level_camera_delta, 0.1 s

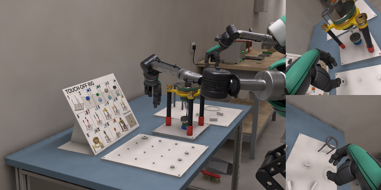R 374 316 1920, 0 100 1, -68 0 74, 21, tips 15 28 124, 24 65 126, 7 65 126, -10 40 66, -21 39 60. L 61 415 1542, 0 100 0, -15 0 -99, 33, tips 15 -23 124, 24 -71 125, 6 -71 125, -10 -40 66, -21 -39 59. Base. Camera 587, 0 24 97, 100 -1 0

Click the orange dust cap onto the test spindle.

done
